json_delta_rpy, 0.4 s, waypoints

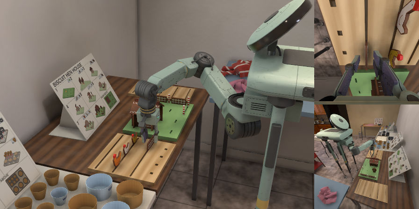R 599 46 60, 0 -17 -98, 100 -1 0, 36. Base. Camera 116 1370 926, 29 -85 -45, -95 -33 1

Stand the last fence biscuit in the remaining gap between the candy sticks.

{"arm": {"position": {"x": -0.9, "y": -0.3, "z": -15.8}, "grip": 0.28}}
